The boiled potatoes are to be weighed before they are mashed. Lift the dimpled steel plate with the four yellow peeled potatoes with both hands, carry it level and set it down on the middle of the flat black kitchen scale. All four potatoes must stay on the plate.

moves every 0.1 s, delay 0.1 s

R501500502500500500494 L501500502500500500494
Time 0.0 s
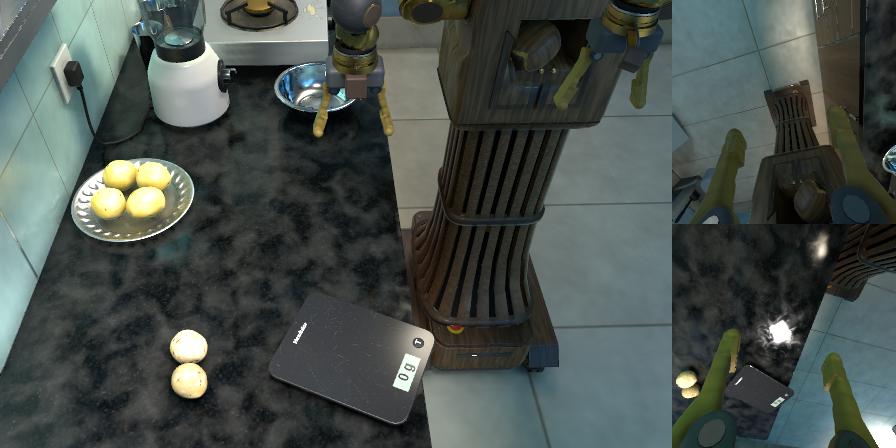C546 R506657454500600500600500504100e552564505 L597635442500600500400500497100e644568505

R495498503500499502500 L496500503500499503500
R488497506500499506487 L489503506500497506485
R478496510499497510500 L479506510499495512500
R468495514499496515486 L470509514498493516486
R461493517498495518500 L464511516498492520500
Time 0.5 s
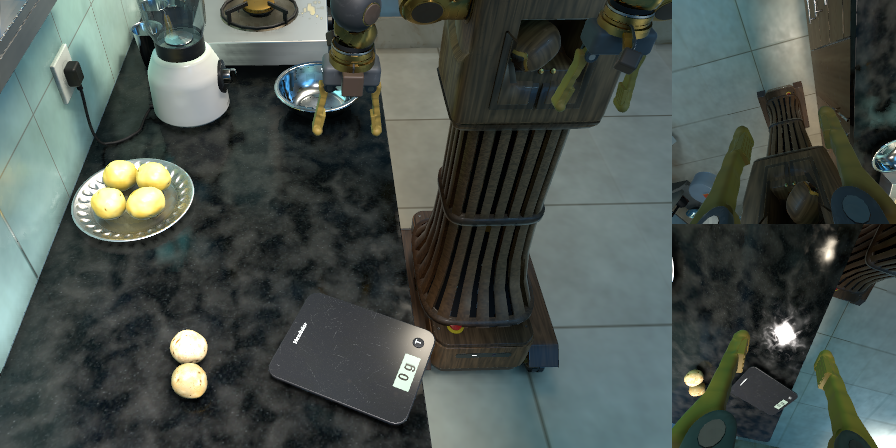C546 R502656455494600500600506505078e553564505 L593636444493600500400493493078e644567506

R458492518498495520486 L461512517498491522486
R457492518498495521500 L460512517497491523500
R457492518498494521486 L460512517496491523486
R457493518498494521500 L460512517495491523500
R456494518497494521487 L460512516495491523486
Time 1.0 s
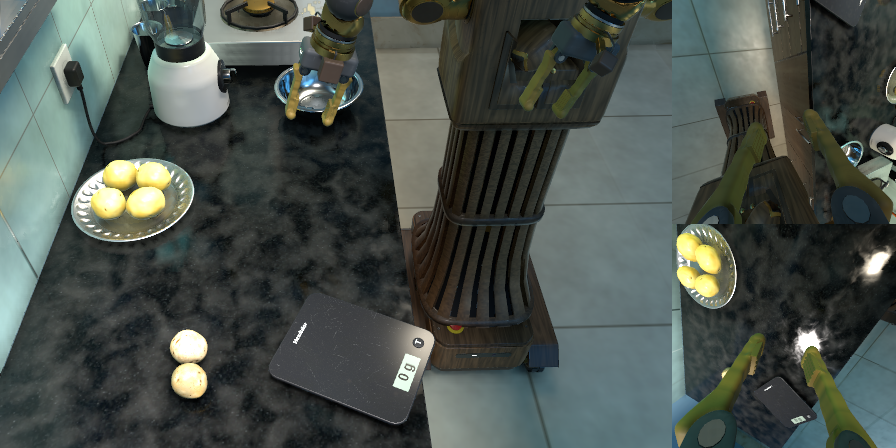C546 R485654461468595495594533512046e556564507 L578642450465593493408464482046e648565508

R456495517497495521500 L460512515495491523500
R456496517497495521486 L460512514494491523486
R456498516496495521500 L460513514493491523500
R456500516496495521500 L461514513493491522500
R465500513496496517500 L468512511494492518500
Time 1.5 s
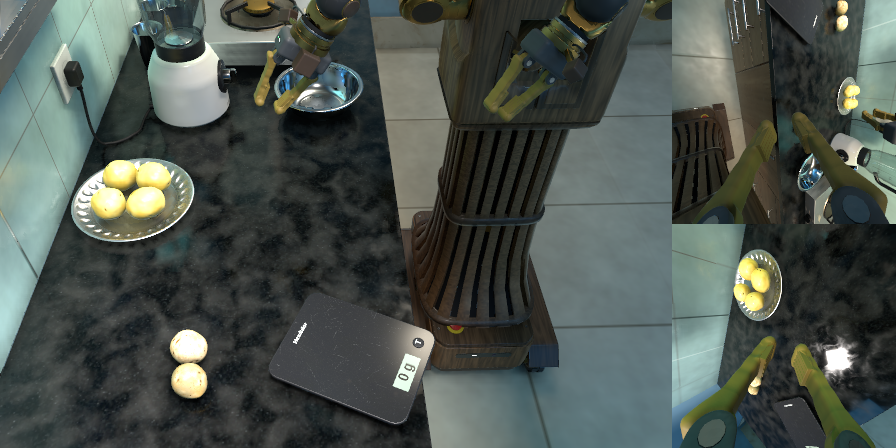C546 R467653467443582488580558517022e554564507 L561647454440577480427436476021e649566507

R478500509498497511500 L480507507
hold
Le498509487
hold
Le497507491
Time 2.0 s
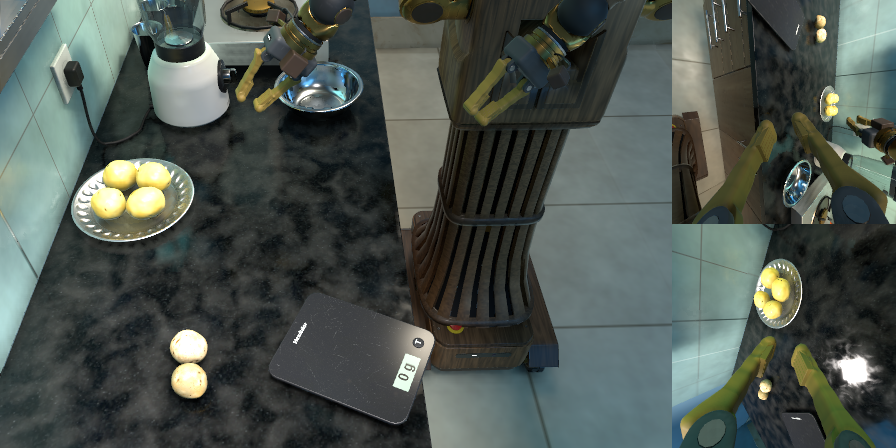C546 R460653470434574484572568518022e551564505 L555650456432568473437427475021e647568504

Le496506492
R494500503499500503494 L495502503499499503494
R482503506497498508500 L484507505496497509500e510528458
R469507509496496514500 L473514506493494515500e517551433
R462511510495495518500 L467518506491492518500e516571421
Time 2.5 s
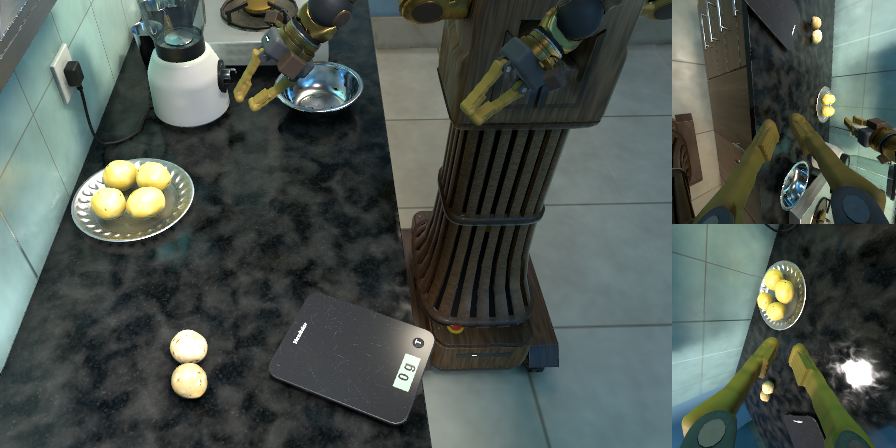C546 R458654470431570482568571517016e550564504 L552651457429564471441423476015e647569503

R459514510495495520500e463522465 L465519505491491520500
R460515510494495520500e459527463 L464518505490490521500
R462515509494495519500 L466517504490491520500
R467513508495495516500 L470514504491492518500
R475510507496496513500 L478510504493494514500
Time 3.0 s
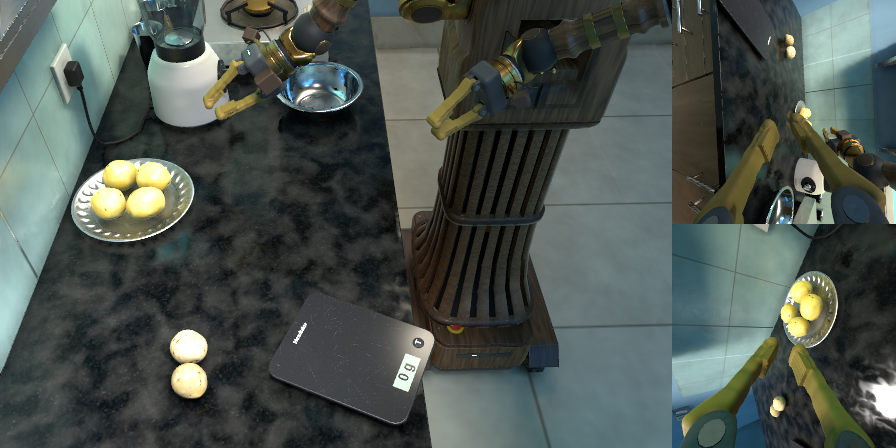C546 R442660473418549472547587515016e532569496 L538659458420540455465408481015e647596477

L487505504495496509500
R493501504
hold
hold
hold
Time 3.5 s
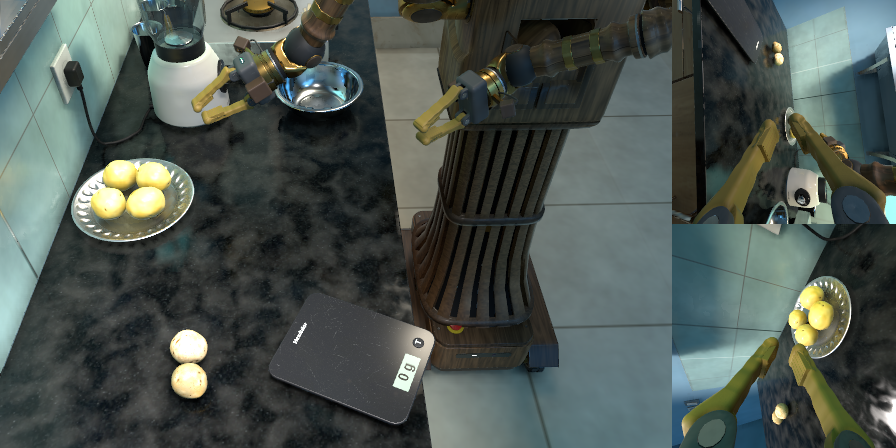C546 R437662474414541468538591514016e524575491 L534661459419529449475404485015e642609473

hold
hold
R499498503 L500498503
R498497504
L499498503
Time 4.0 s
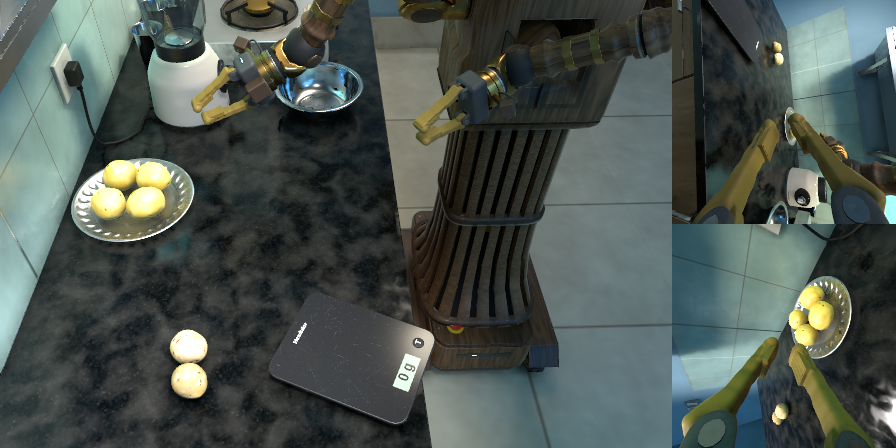C546 R437662474414541469538591514016e524575491 L534661459419529449475404485015e642609473

hold
hold
hold
L500499502
R500501502 L500501502
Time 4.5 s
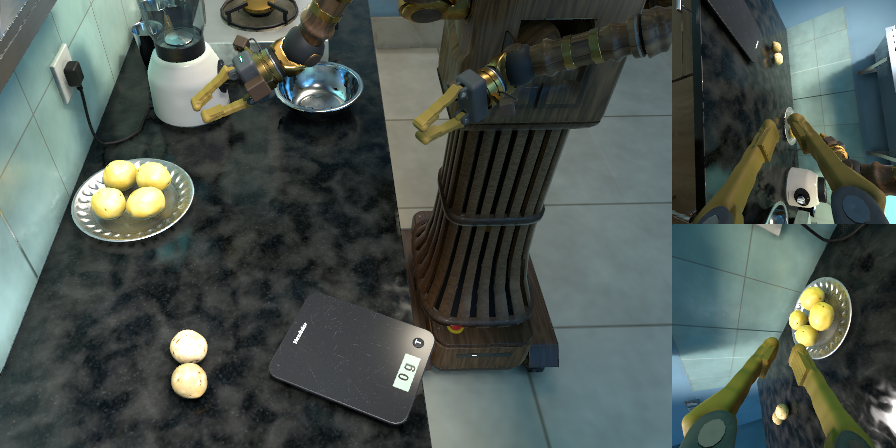C546 R437662474414541469538591514016e524575492 L534661459419529449475404485015e642609473

R500506502e508515489 L500506502e505512497
R499514502e508523489 L500515502e505520497
R499523503e507532489 L500523502e505529497
R499530503e505538486 L500530502e505536496
R499532502e505539486 L500532501e505538495
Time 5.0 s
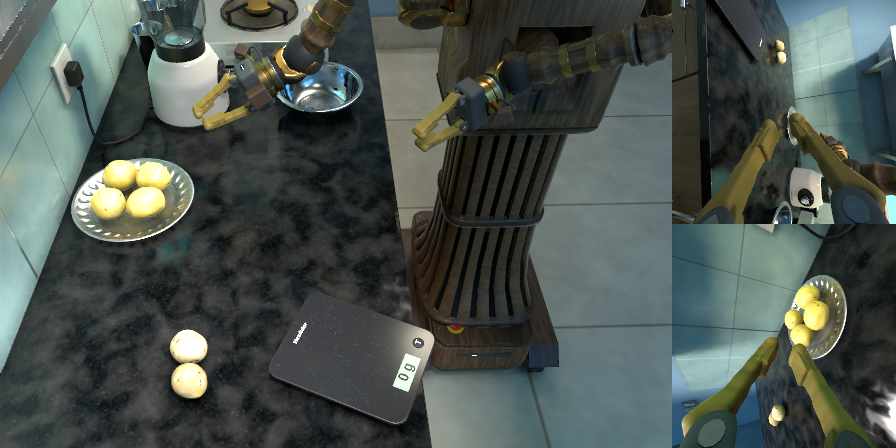C546 R437667474414541469538591514016e523579491 L534666459419529449475404485015e641612473

R499530502e506538487 L500530501e505536496
R499529502e507537488 L499529501e505535496
R499527503e507536489 L500528502e505534497
R500526502e508535489 L500527502e505533497
R499525502e508534490 L500526501e505532497
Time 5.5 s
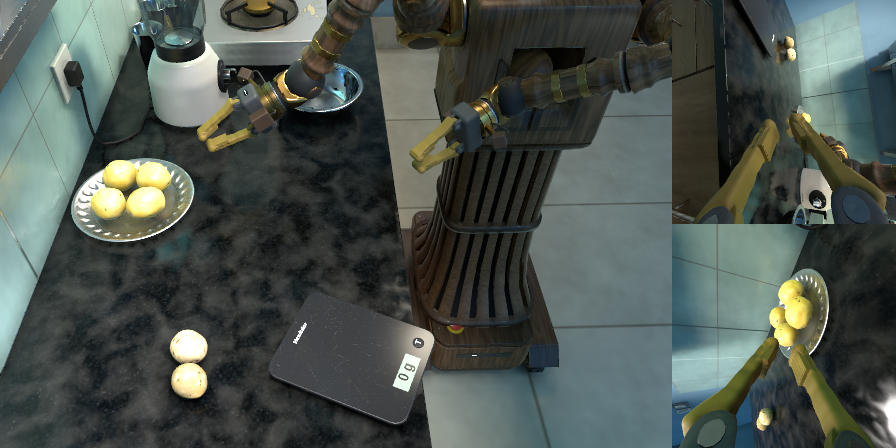C546 R437680474414541469538591514016e523591490 L534679459419529449475404485015e641625472

R499525502e508534490 L500525502e505532497
R499526502e507534490 L500526502e505532497
R499526502e507534490 L500526502e505532497
R500523502e509532492 L500523501e505530498
R500517502e511528494 L500518501e506526499
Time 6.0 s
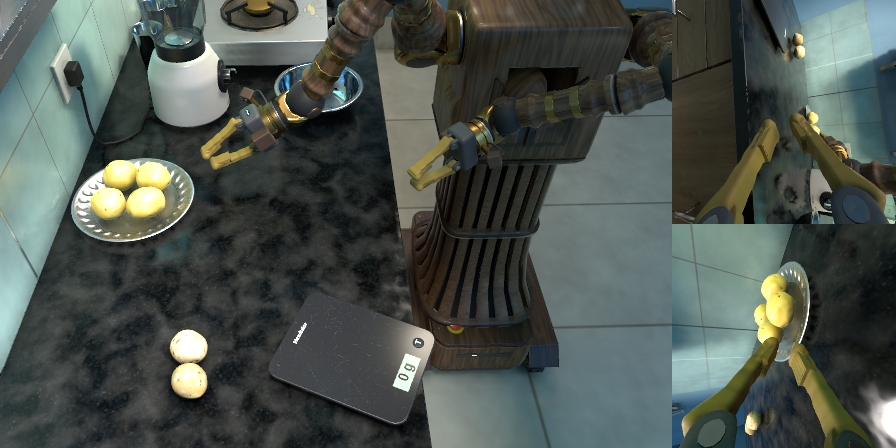C546 R437690474414541469538591514016e523602490 L534690459419529449475404485015e641636472

R500510502e511520494 Le506518498
hold
R499500502
hold
hold
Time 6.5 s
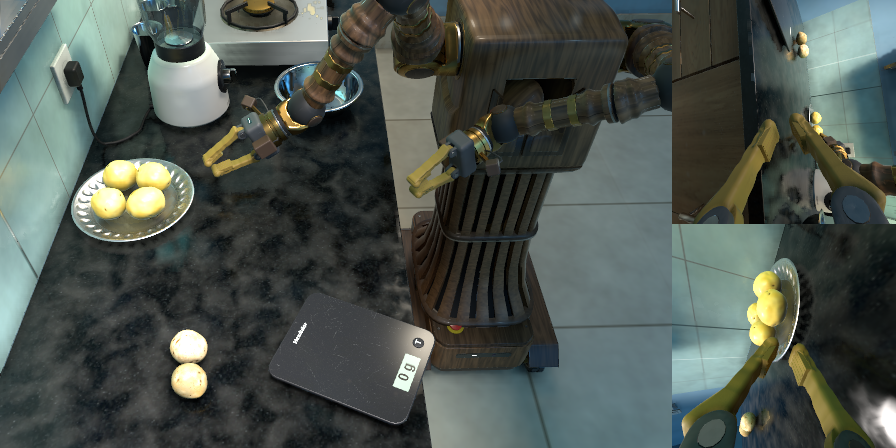C546 R437694474414541469538591514016e524607492 L534693459419529449475404485015e642641473

hold
hold
hold
hold
hold
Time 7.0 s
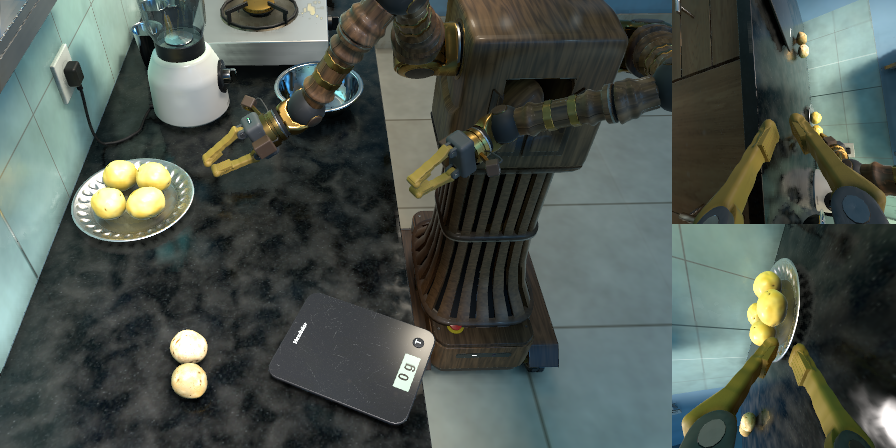C546 R437694474414541469538591514016e524607492 L534694459419529449475404485015e642641473

hold
R497503501
R495507500
R491513499
R488518498
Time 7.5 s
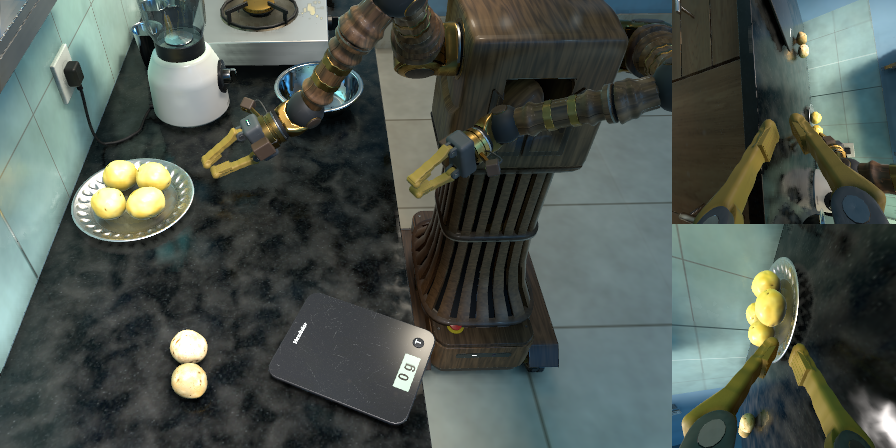C546 R436695474414541469538591514016e523608491 L534694459419529449475404485015e642641473

R485517497500501501500
R482514496
R482508495
R482503495
R483500496
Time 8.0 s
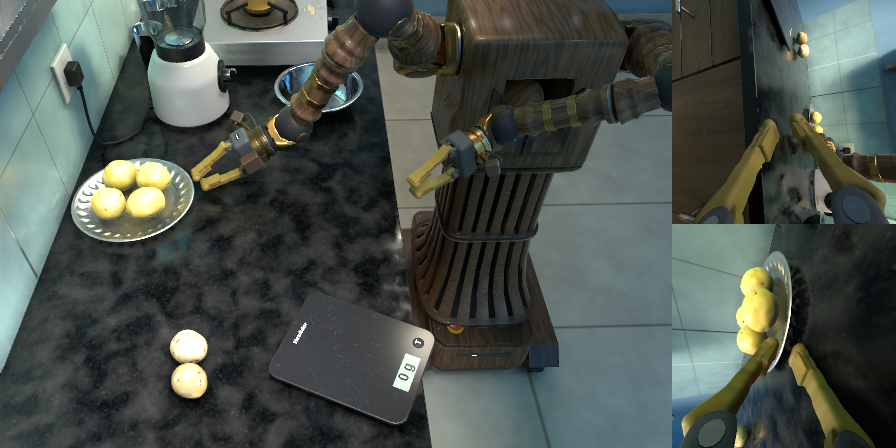C546 R430701472414540469538592514016e517614487 L534694459419529449475404485015e642641473

R484499497
R486499497
R488500498500500500484
R492500499
R495499500
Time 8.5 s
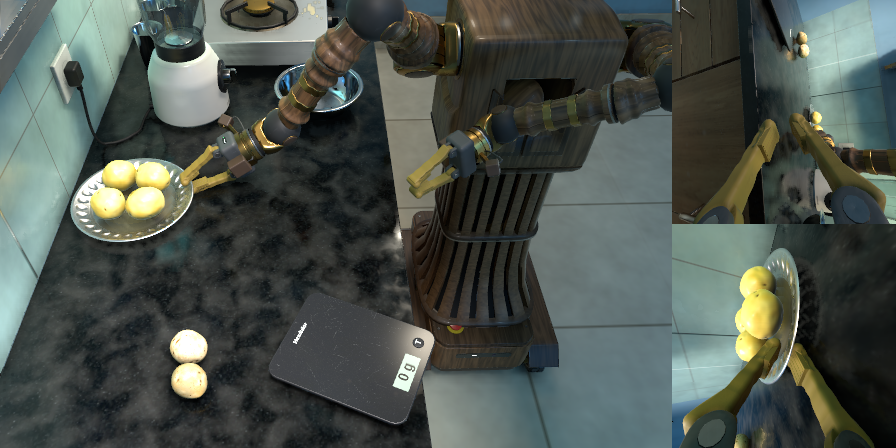C546 R424702470414541469538591514004e514616486 L534694459419529449475404485015e642641473

hold
R499499501
hold
R500500501500499501500
R502500500501497501500
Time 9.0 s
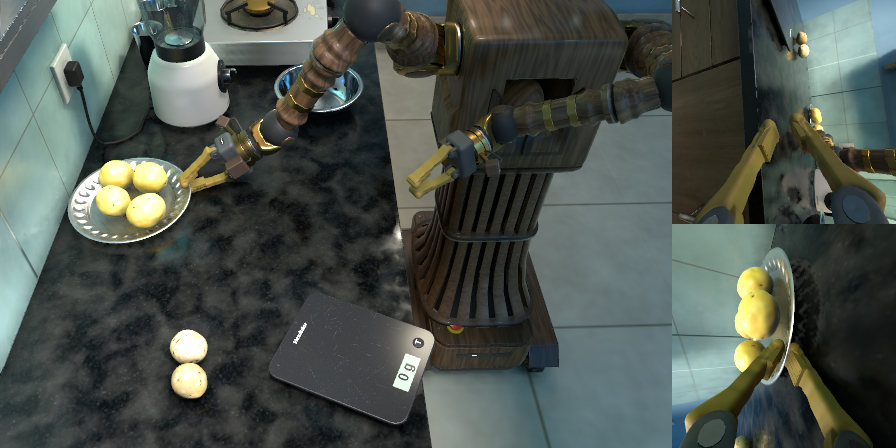C546 R424702469414541469539591513002e513617487 L534694459419529449475404485015e642641473

R504500497501494501500
R506500494501489500500
R508499492501486500500e492499506
R510499490501482501500e488497510
R513498488502479501500
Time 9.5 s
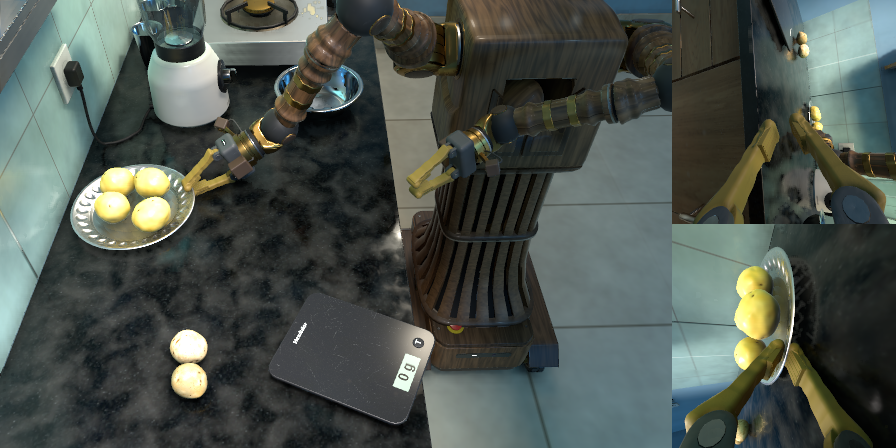C546 R426703467418541459537591516002e510616489 L534694459419529449475404485015e642641473

R514498487502477502500
R515498487501476501500
R515498489501476501500
R515498490501476501500
R515498492501476502500
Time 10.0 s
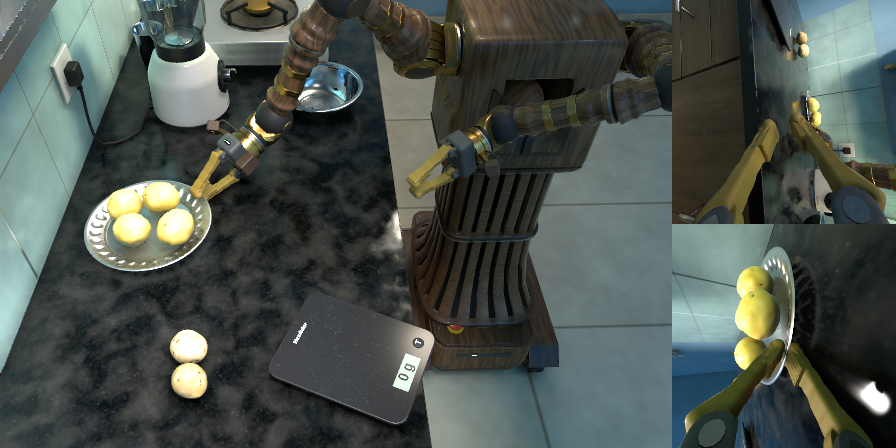C546 R431703461435541436530591527002e502613498 L534694459419529449475404485015e642641473

R515498493501476502500
R515499495501476501500
R515499497501476501500
R516499500501476502500e486506508
R516498501500476502500
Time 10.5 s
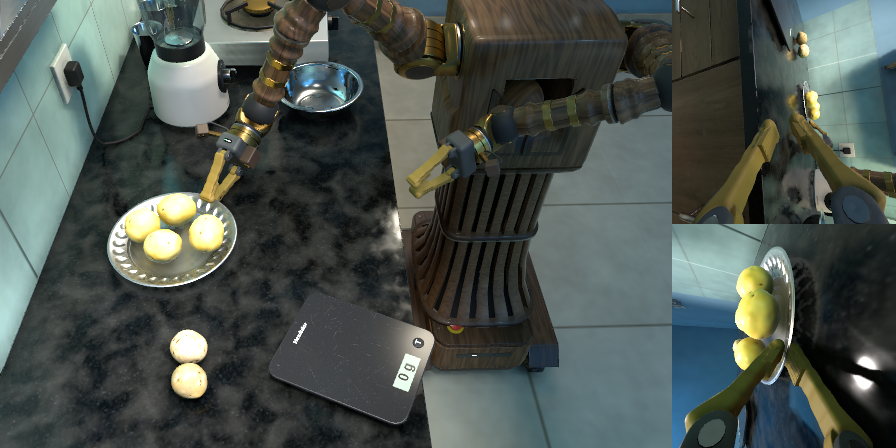C546 R438703458460541418519591536002e495613505 L534694459419529449475404485015e642641473

R516498503500476502500
R517499503500476502500
R517499504500476502500
R518499506500476502500
R519499507500476502500
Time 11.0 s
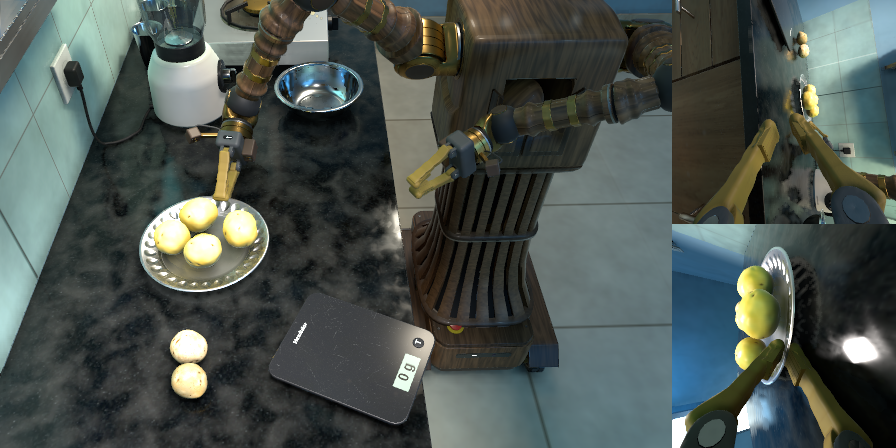C546 R444703459490540409506592540002e489615509 L534694459419529449475404485015e642641473

R520499508500476502500
R522499508500476502500
R523499508500476502500
R525499508500476501500
R527499507500476501500
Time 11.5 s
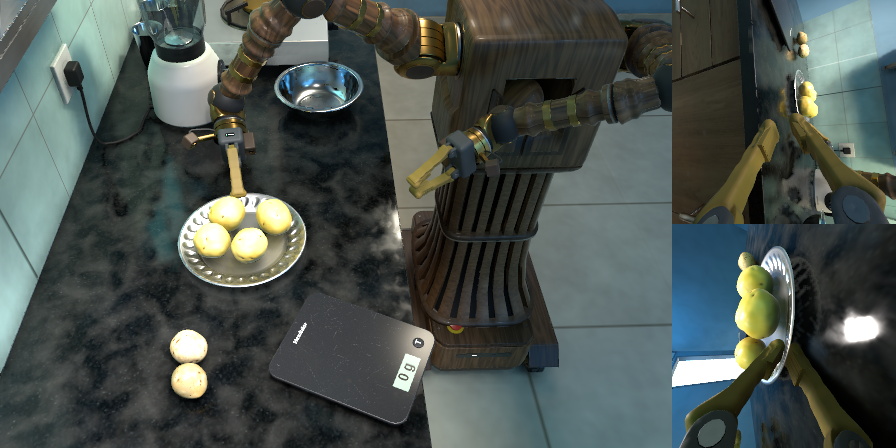C546 R453703461520540411492591540002e485619510 L534694459419529449475404485015e642641473

R530499506500476501500
R532499504499476502500e501506491
R535499501499476502500e503504490
R538499499499476502500
R541499495499476501500
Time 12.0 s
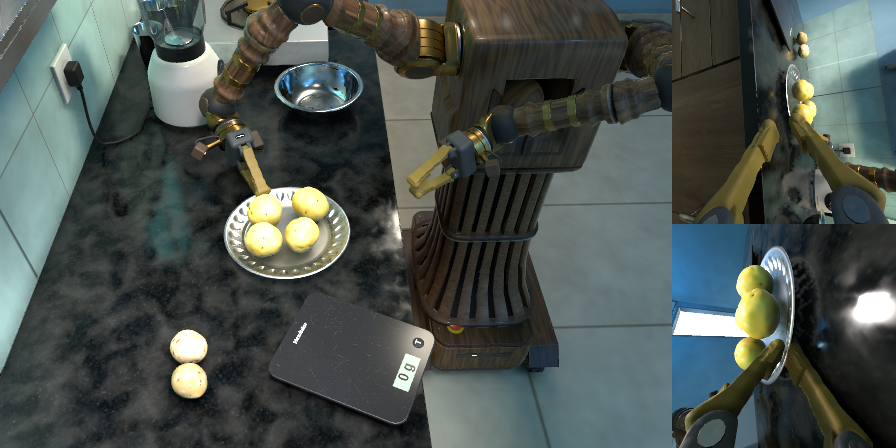C546 R465703462549541423479591535002e485621508 L534694459419529449475404485015e642641473

R542499491499477501500
R539499488499480501500
R534499488499484502500
R526499490498489502500
R518499493498493501500
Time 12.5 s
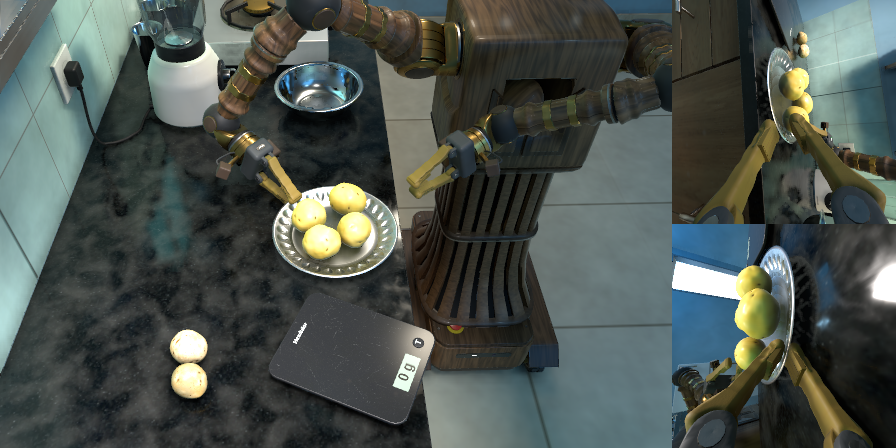C546 R481703458569541440470591528002e488621503 L534694459419529449475404485015e642641473

hold
R504500499
hold
hold
hold
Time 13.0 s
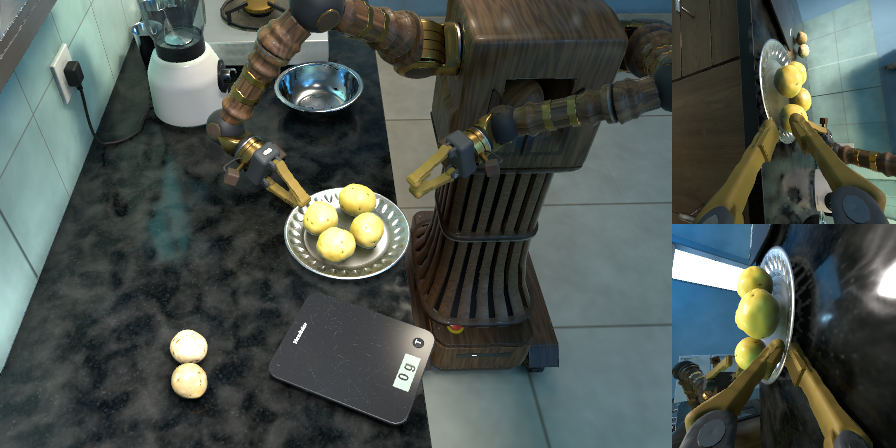C546 R484703457571540443470591527002e490621501 L534694459419529449475404485015e642641473

L497503502500499500500
L494508501500498500500
L490514501500497500500
R500499501 L488517499500496500500
L486516498
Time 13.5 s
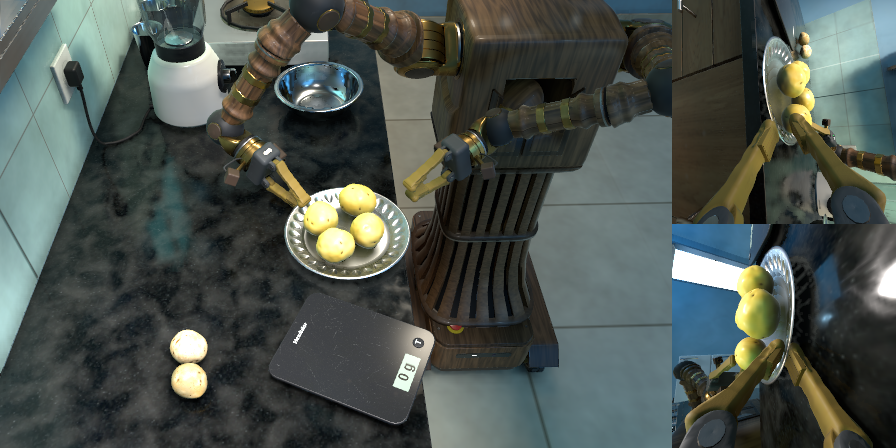C546 R484703457572540443470591527002e490621501 L532697459420529447476404484015e639643473

L485513495500497500500
L485507494
L485504493
L487501493
L489500493500500500484
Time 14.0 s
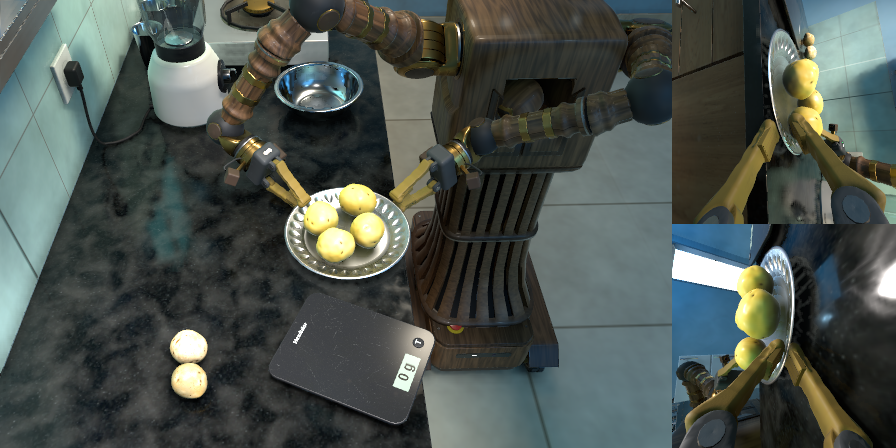C546 R484703457571540443470591527002e490621501 L526701456422529445476404483015e633648474

L493500496
L496499499
L498498501
L498498502
L498499501
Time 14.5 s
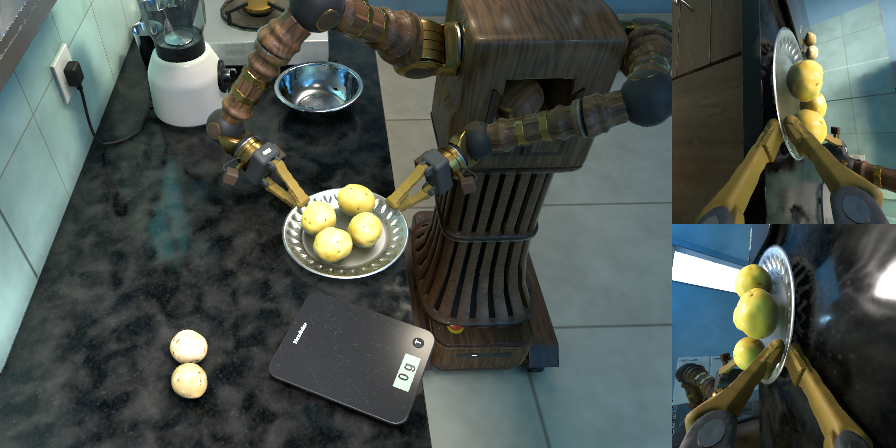C546 R483703456571541442469591527002e490621501 L524702455422530445476405483002e631649474

hold
R503495502 L498495502
R503492501498498501500 L499492502498500501500
R503488501497498501500 L499487502
R503486502 L499485501
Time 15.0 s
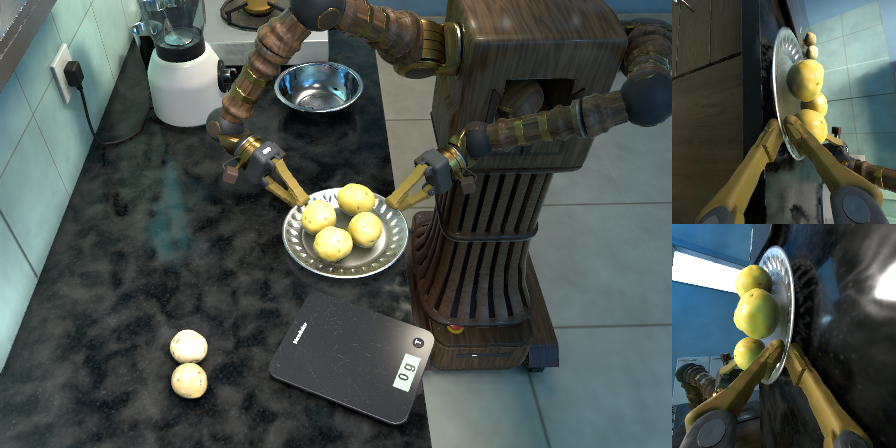C546 R483702456570541442469591526002e490620501 L524702455422530445476405483002e631649474

R503485502 L498484501498501500500
R503486502 L498485501
L498488501
R503494502
hold
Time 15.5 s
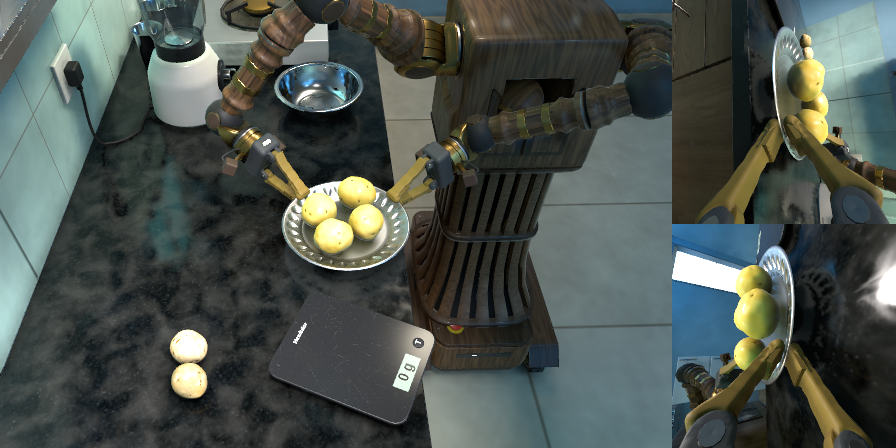C546 R483698456570540441469591525002e492617502 L524698455422529445475404484002e632645475

hold
hold
Le507515493
Le512529488
Le516545484
Le517555484
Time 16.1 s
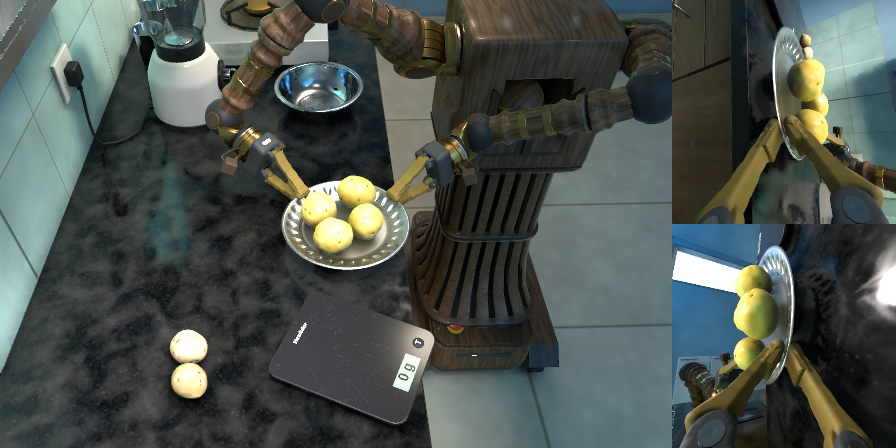C546 R483697456570540441469592525002e492617503 L524697455422530445475405484002e633647474

Le519558486
Re501505492 Le516560490
Le512560495
Le511561499
R503497501 L498496500e508552502
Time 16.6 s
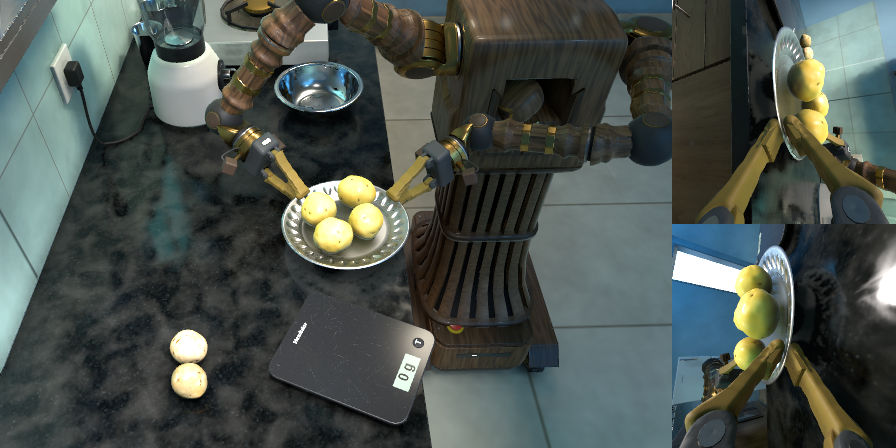C546 R483697456570540441469592525002e492617503 L524697455422530445475405484002e638667469

R503495499 L499494499
R503491496 L499489495
R504485492500498500500 L499483491500500501500
R504480485 L499478485
R504475478501498499500 L499473479501500500500
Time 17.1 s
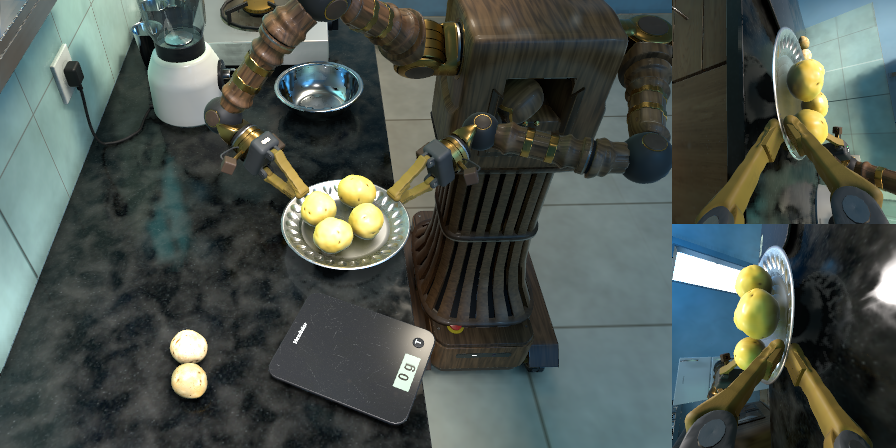C546 R483695454570541441469591526002e493616502 L524695453422530445475405483002e640678469

R504474469501498499500 L500471469501500500500
R505476458501498499500 L500473458502500500500
R505481449501498499500e508509482 L501478449e505482498
R506487442e506522472 L502484442501499500500e502487499
R506491439e503529469 L502489440
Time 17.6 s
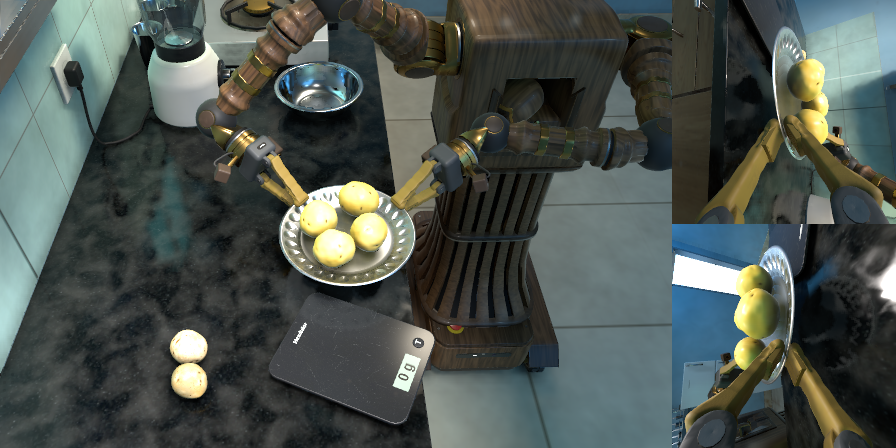C546 R484687439571542443470591529002e498615499 L525686437422533446474405480002e642669468

R506495438 L502493439
R507497437498498500500 L503496439
R507499439 L503499443
R507501443 L503502448498500500500
R506504450498498500500 L503504455e473496508
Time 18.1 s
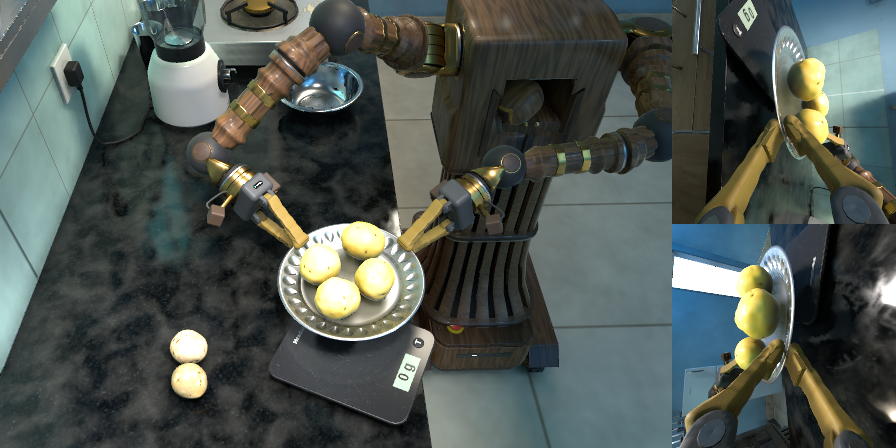C546 R485686413572542444470591529002e499625489 L526686412423534446474406478002e641664469

R506506459 L504503464498500500500e474504508
R506508469 L503504473
R505508478 L503505482
R505506486 L502503490
R505503493 L502501498
